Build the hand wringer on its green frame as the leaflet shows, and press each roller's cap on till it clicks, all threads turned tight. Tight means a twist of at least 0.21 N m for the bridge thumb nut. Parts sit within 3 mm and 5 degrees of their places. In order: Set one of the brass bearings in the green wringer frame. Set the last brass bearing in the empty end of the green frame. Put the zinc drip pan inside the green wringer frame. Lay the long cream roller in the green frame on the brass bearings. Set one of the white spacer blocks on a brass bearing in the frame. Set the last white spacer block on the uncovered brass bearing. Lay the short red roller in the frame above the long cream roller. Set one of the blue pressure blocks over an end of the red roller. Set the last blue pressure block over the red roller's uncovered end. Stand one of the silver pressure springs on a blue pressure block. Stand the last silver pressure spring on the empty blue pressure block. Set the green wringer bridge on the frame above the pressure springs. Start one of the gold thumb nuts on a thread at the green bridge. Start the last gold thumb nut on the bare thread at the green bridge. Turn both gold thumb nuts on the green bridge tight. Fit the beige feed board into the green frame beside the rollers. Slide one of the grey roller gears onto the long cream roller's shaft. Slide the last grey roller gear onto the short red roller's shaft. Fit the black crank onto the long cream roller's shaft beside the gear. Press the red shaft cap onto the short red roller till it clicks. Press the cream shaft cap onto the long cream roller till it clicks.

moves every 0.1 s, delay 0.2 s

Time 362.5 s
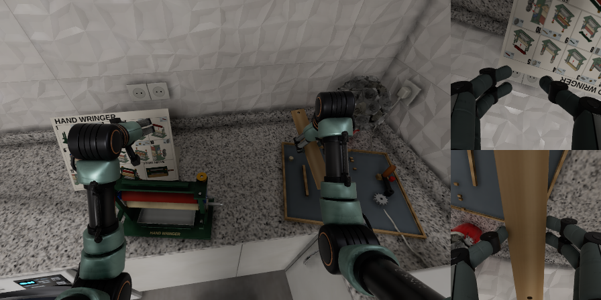C548 R570625374516591538410529468042t500470644i512530646m488530646e562617287 L435609369492562578406522473034t500526645i512475647m488475647e438628266 E500549

R488468493503469484500
R493480494502480489500
R497490497501490494500
hold
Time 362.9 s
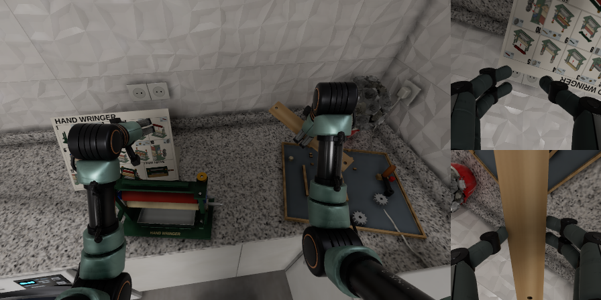C548 R566614372517586547436546438042t500470644i512530646m488530646e555617286 L435609369492562578406522473034t500526645i512475647m488475647e438628266 E500549

hold
hold
R500499498
hold
B498501503
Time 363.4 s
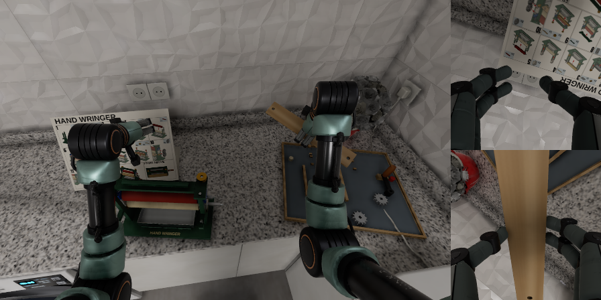C548 R566613372517586548437547438042t500470644i512530646m488530646e554617286 L435609369492562578406522473034t500526645i512475647m488475647e438628266 E500549

B493505512
B486511525
B477517539
B469522550
B463527561
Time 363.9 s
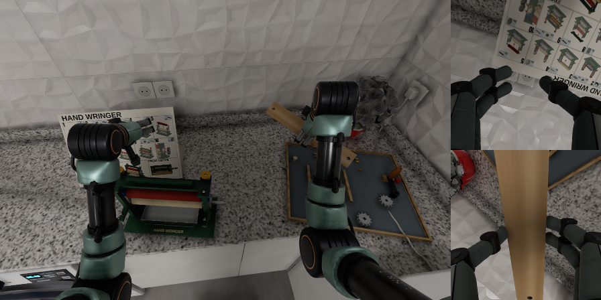C549 R565614371517587547437546438042t500470644i512530646m488530646e550617284 L434609368492562578406521473034t500526645i512475647m488475647e434628262 E500549

B459529568
B455531574
B452532579
B451533580
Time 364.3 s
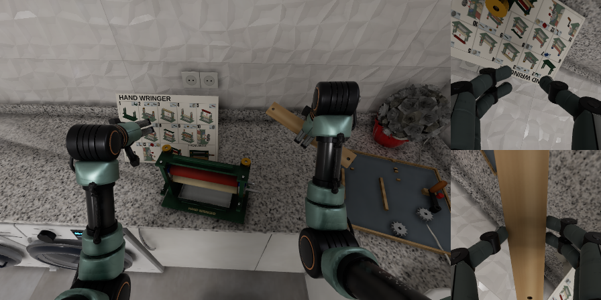C548 R566613372517586547437547438042t500470644i512530646m488530646e555617285 L435609368492562578406522473034t500526645i512475647m488475647e439628266 E500549

B453531577
B455530574
B460528568
B464525561
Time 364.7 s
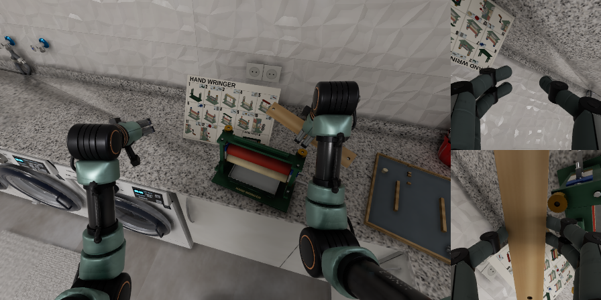C548 R566613372518586547437547438042t500470644i512530646m488530646e552617285 L435609369492562578406522473034t500526645i512475647m488475647e436628262 E500549

B471521550
B477516538
B486510524
B493505511
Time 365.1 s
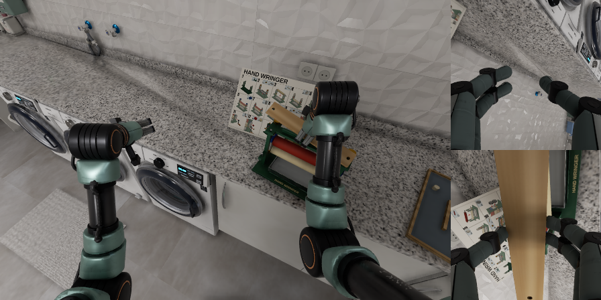C548 R566613373518586548437547438042t500470644i512530646m488530646e556617287 L435609369493562578406522473034t500526645i512475647m488475647e439628267 E500549

hold
hold
hold
hold
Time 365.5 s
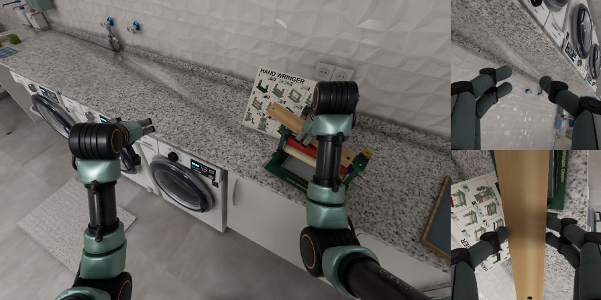C548 R566613373517586547437547438042t500470644i512530646m488530646e555617287 L435609369492562578406522473034t500526645i512475647m488475647e438628267 E500549

hold
hold
hold
hold
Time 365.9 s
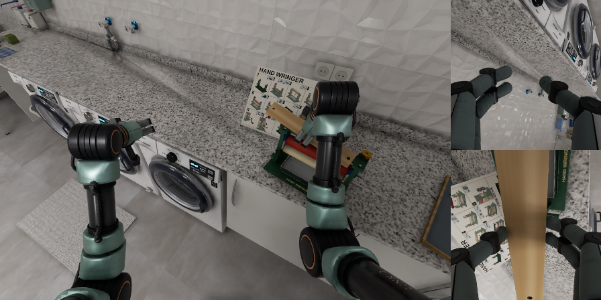C548 R566613372517586548437547438042t500470644i512530646m488530646e555617286 L435609369492562578406522473034t500526645i512475647m488475647e438628266 E500549

hold
hold
R500505495498500500500
R500513491496500500500
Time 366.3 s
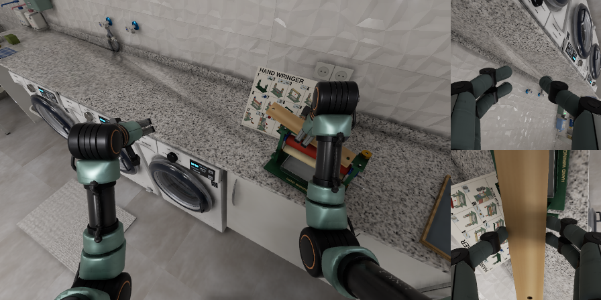C548 R566614372517586547437547438042t500470644i512530646m488530646e554617286 L435609369492562578406522473034t500526645i512475647m488475647e438628266 E500549

R501528486492500500500
R502539482489499500500
R502547479487499500500
R502550477486499499500
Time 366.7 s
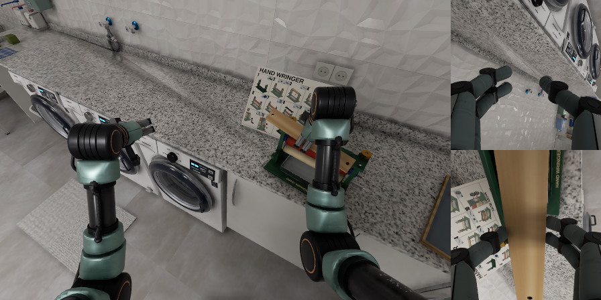C548 R566622368517590540437541434042t500470644i512530646m488530646e555620282 L435609369492562578406522473034t500526645i512475647m488475647e438628266 E500549

R502548480488500499500
R501543483490500500500
R501532490
R501521495498500500500
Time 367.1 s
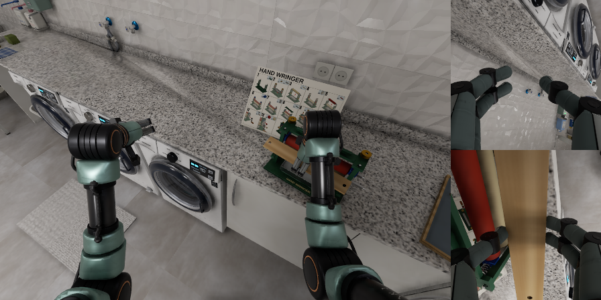C548 R567645359517596522438528427042t500470644i512530646m488530646e556624275 L435609369492562578406522473034t500526645i512475647m488475647e438628266 E500549

R500510498
hold
hold
hold
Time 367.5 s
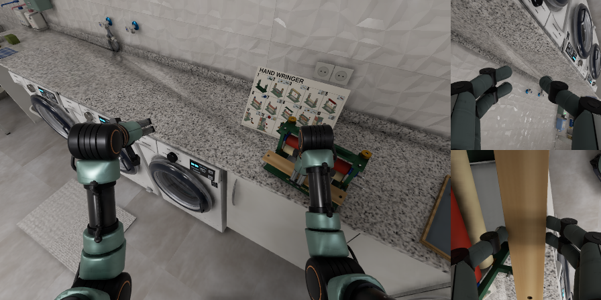C548 R567651358517596520438526426042t500470644i512530646m488530646e556625273 L435609369492562578406522473034t500526645i512475647m488475647e438628266 E500549

R500499499
R501499500
R504500504
R507500508
R511502511500500501500
R513502514
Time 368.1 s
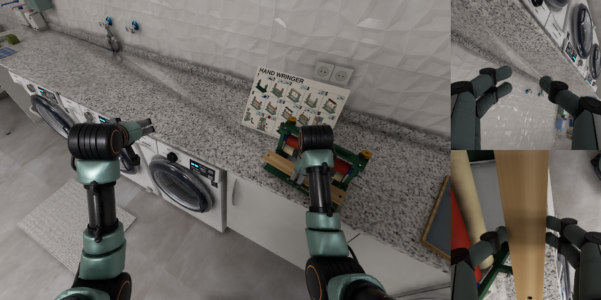C548 R568651360517596520438527426042t500470644i512530646m488530646e558624274 L435609369492562578406522473034t500526645i512475647m488475647e438628266 E500549

R515502516500500501500
R514503515500499501500
R511503512
R508502509
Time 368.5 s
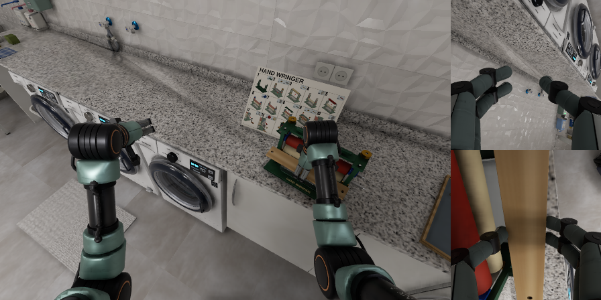C548 R573653366516597520438525426042t500470644i512530646m488530646e564622279 L435609369492562578406522473034t500526645i512475647m488475647e438628266 E500549

R504501504
hold
hold
hold
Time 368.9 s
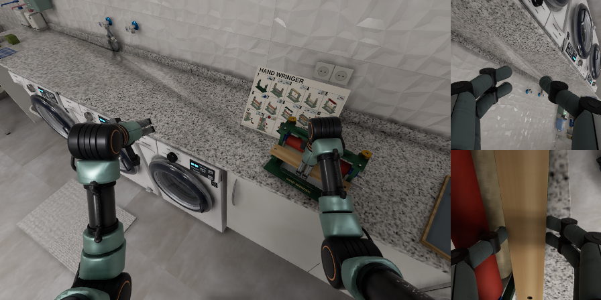C548 R576654369516597520438525426042t500470644i512530646m488530646e566620281 L435609369492562578406522473034t500526645i512475647m488475647e438628266 E500549

R500500498
R500502498500501500500
R499504498
R499504498
R499504498
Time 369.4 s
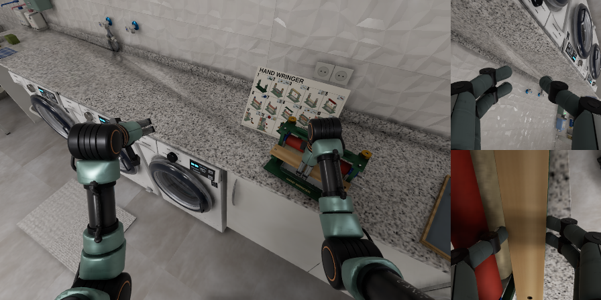C548 R576655369516597520438525426042t500470644i512530646m488530646e566621281 L435609369492562578406522473034t500526645i512475647m488475647e438628266 E500549

R500502499
hold
R500499499
R500499499500500501500
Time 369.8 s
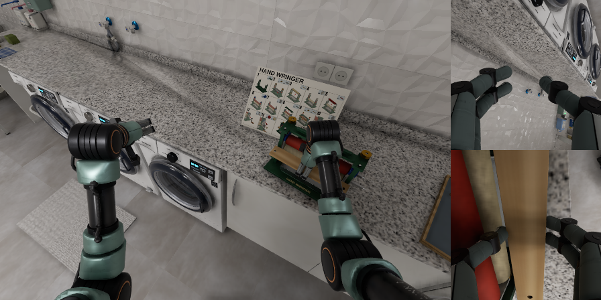C548 R576657369516597519438525426042t500470644i512530646m488530646e565621280 L435609369492562578406522473034t500526645i512475647m488475647e438628266 E500549

hold
R500498499500500500500
hold
hold
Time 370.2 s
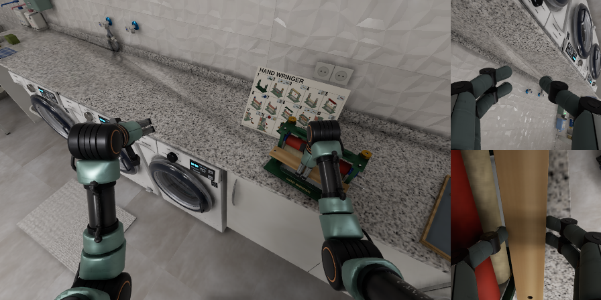C548 R576657369515597519437525426042t500470644i512530646m488530646e566621281 L435609369492562578406522473034t500526645i512475647m488475647e438628266 E500549

Rt500514497i500488498m500487497
Rt500504499i500497499m500496499
Rt500499500i500501500m500501500
Rt500498500i500502500m500503500
Rt500497500i500503500m500503500
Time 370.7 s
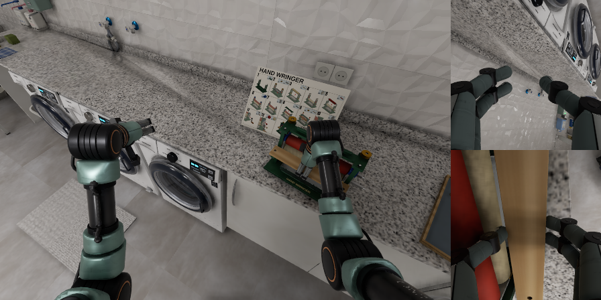C548 R576657369515597519438525426045t500469645i512531646m488530646e566621281 L435609369492562578406522473034t500526645i512475647m488475647e438628266 E500549

Rt500497500i500504500m500504500
Rt500497500i500503500
Rt500497500
Ri500502500
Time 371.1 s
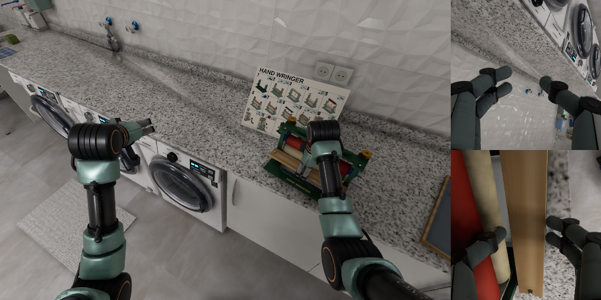C548 R576657369515597519438525426052t500466645i512534646m488534646e566621281 L435609369492562578406522473034t500526645i512475647m488475647e438628266 E500549

Rm500501500
hold
Rt500498501
hold
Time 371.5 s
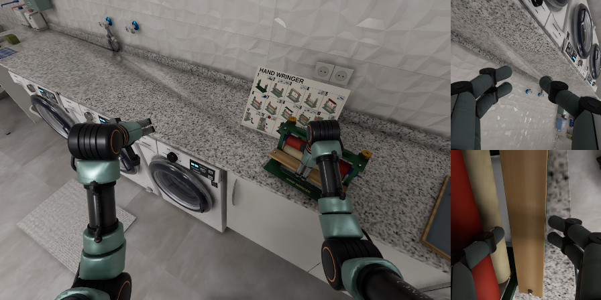C548 R576657369515597519438525426054t500464645i512536646m488535646e566621281 L435609369492562578406522473034t500526645i512475647m488475647e438628266 E500549

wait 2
R501500499
hold
R501500500
hold
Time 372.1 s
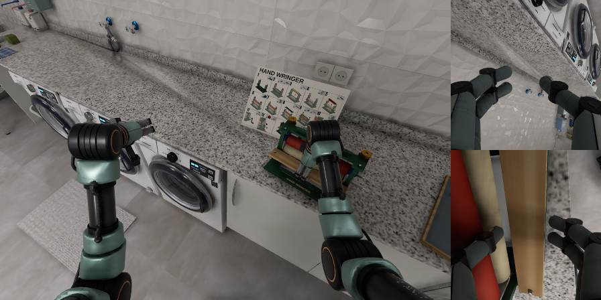C548 R576657369516597519438525426055t500463646i512536646m488535646e566621281 L435609369492562578406522473034t500526645i512475647m488475647e438628266 E500549

hold
R499498498
R496492494
R491484488
R485474479501502501500i500500501
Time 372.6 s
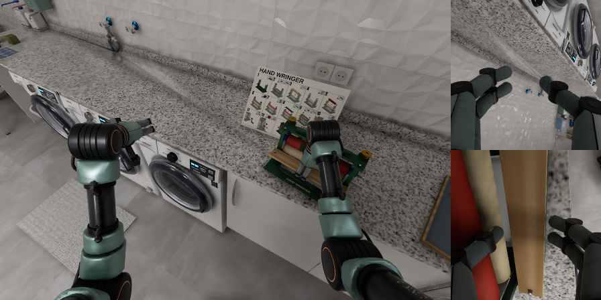C548 R575655368516597520438525426056t500463646i512536646m488535646e565621280 L435609369492562578406522473034t500526645i512475647m488475647e438628266 E500549

R484466473503506501500
R500461483509514503500
R520461497513522505500
R534463506515527506500
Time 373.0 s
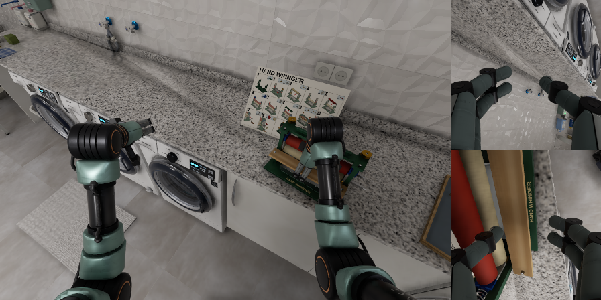C548 R573641361516595526427529438056t500463646i512536647m488536646e563624276 L435609369492562578406522473034t500526645i512475647m488475647e439628267 E500549

R538464509514528507500
R542467509512529507500
R545472509508529508500
R548478508506530510500
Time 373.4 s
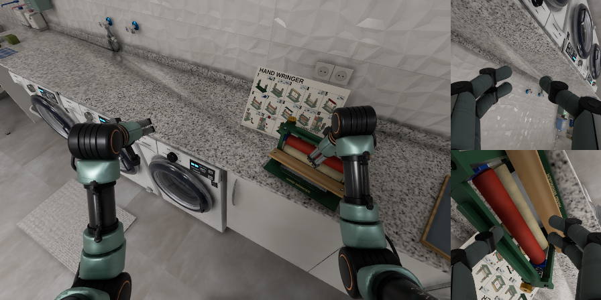C548 R589627365520591536407529478056t500463646i512536647m488536646e578620278 L435609369492562578406522473034t500526645i512475647m488475647e437628266 E500549

R549483506505531511500
R551487505505532511500
R552492504505532511500
R551497502505532511500
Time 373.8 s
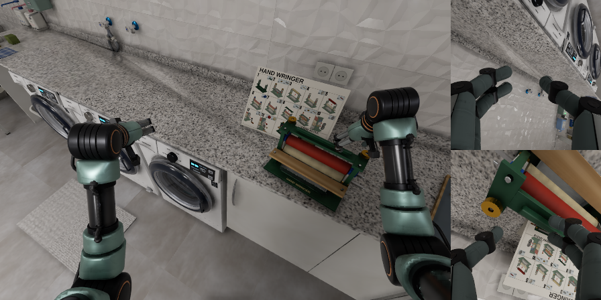C548 R607621368521592534403516517056t500463646i512536647m488536646e597610281 L435609369492562578406522473034t500526645i512475647m488475647e438628266 E500549

R552501499505532511500
R548510493504531510500
R545519486501529510500
R538527478498527510500
